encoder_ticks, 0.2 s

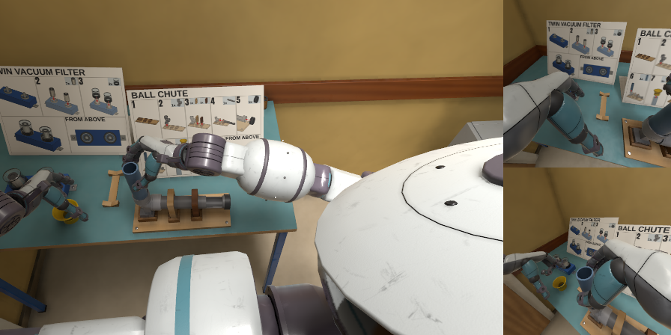R joints 53 7 -71 104 27 -56 81, 506 378 1031, -19 65 -73, 94 33 5, 52, tips 22 22 153, 30 94 155, 6 94 154. L joints 14 99 -46 110 56 -11 81, 496 552 953, 13 -46 -88, -90 -43 9, 82, tips 21 11 152, 22 -128 153, 8 -55 98. Torso joints 570. Base. Camera -41 171 1803, 57 -11 -81, -12 -99 5
2654,2131,1237,3226,2351,1412,2966,52,22,22,153,30,94,155,6,94,154,2202,3173,1523,3301,2680,1918,2965,82,21,11,152,22,-128,153,8,-55,98,570,0,0,2048

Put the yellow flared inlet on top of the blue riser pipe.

2654,2131,1237,3226,2351,1412,2966,53,22,21,154,30,94,154,6,95,154,2201,3173,1524,3300,2681,1918,2965,86,21,14,152,22,-130,153,9,-55,93,570,0,0,2048
